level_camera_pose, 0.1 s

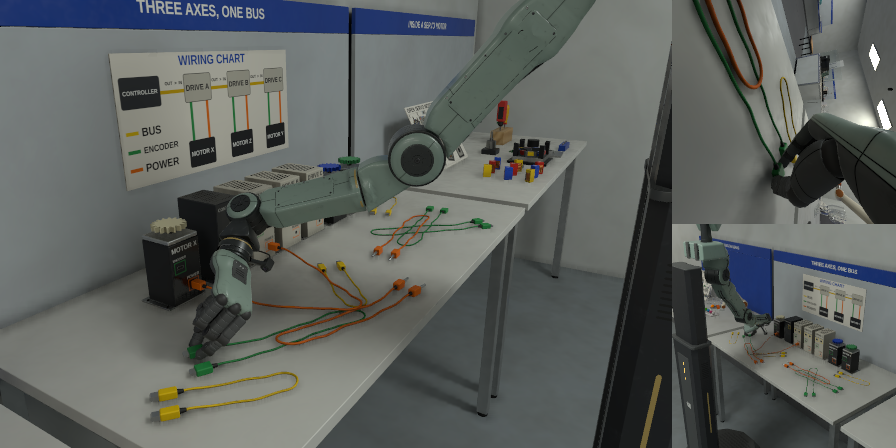R -238 499 807, -60 73 -33, 49 0 -87, 5, tips 20 39 148, 21 73 150, 8 54 76, -13 51 68. Base. Camera 521, 0 32 95, 100 0 0
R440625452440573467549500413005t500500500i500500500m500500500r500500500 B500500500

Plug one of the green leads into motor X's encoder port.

R441620453435570471543502410000t501506499i501493498r500501499
